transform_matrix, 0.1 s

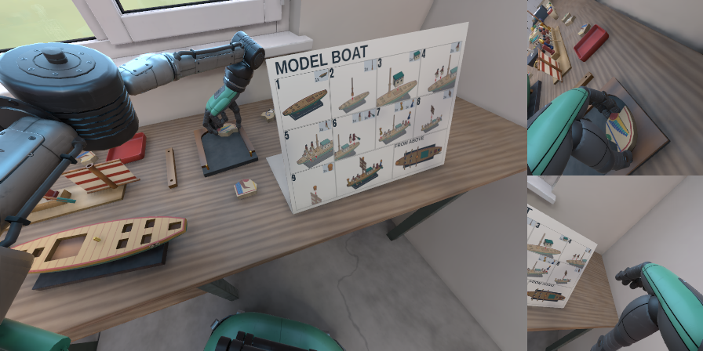R 419 -341 348, 33 -11 -94, 94 1 33, 96, tips 15 -12 123, 21 106 124, 4 106 125, -13 107 122, -28 104 102. L 670 238 35, 3 -5 -100, 37 -93 6, 58, tips 15 -11 125, 24 -83 125, 6 -85 125, -10 -43 56, -22 -42 51. Base. Camera 225 17 366, 61 16 -77, 18 -98 -6
right matrix: 0.026 0.944 0.329 0.419 0.994 0.012 -0.113 -0.341 -0.110 0.330 -0.937 0.348; gripper: 0.096; thumb: 0.015 -0.012 0.123; index: 0.021 0.106 0.124; middle: 0.004 0.106 0.125; ring: -0.013 0.107 0.122; little: -0.028 0.104 0.102
left matrix: 0.929 0.369 0.030 0.670 0.370 -0.928 -0.054 0.238 0.008 0.061 -0.998 0.035; gripper: 0.058; thumb: 0.015 -0.011 0.125; index: 0.024 -0.083 0.125; middle: 0.006 -0.085 0.125; ring: -0.010 -0.043 0.056; little: -0.022 -0.042 0.051
base: 0.000 0.000 0.000

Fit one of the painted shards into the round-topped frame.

right matrix: 0.026 0.944 0.329 0.418 0.994 0.012 -0.113 -0.341 -0.110 0.330 -0.937 0.348
left matrix: 0.929 0.369 0.030 0.669 0.370 -0.927 -0.055 0.238 0.008 0.062 -0.998 0.037; gripper: 0.060; thumb: 0.015 -0.011 0.124; index: 0.024 -0.085 0.125; middle: 0.006 -0.087 0.125
